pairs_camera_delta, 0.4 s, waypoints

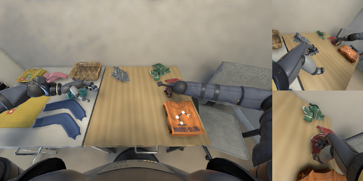R 239 23 692, 0 62 79, 30 -75 59, 31, tips 15 24 124, 21 69 126, 4 69 125, -13 70 122, -28 73 109. L -239 20 511, 77 57 29, -33 75 -58, 62, tips 15 -8 124, 21 -85 125, 4 -85 125, -12 -86 122, -28 -88 109. Base. Head 0 52. Camera 1408, 0 -61 -79

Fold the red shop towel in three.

R: position x=+6 y=+14 z=+20 rotation rx=+2.9 ry=-1.0 rz=-2.1 grip=+1 thumb thumb_x=+0 thumb_y=+1 thumb_z=+0 index index_x=+0 index_y=+0 index_z=+0 middle middle_x=+0 middle_y=+0 middle_z=+0 ring ring_x=+0 ring_y=+0 ring_z=+0 little little_x=+0 little_y=+0 little_z=+0 | L: position x=+0 y=+0 z=+0 grip=+1 thumb thumb_x=+0 thumb_y=+0 thumb_z=+0 index index_x=+0 index_y=+0 index_z=+0 middle middle_x=+0 middle_y=+0 middle_z=+0 ring ring_x=+0 ring_y=+0 ring_z=+0 little little_x=+0 little_y=+0 little_z=+0 | base forward=+0 left=+0 turn_left=+0.0 | head pan=-0.1 tilt=+0.0
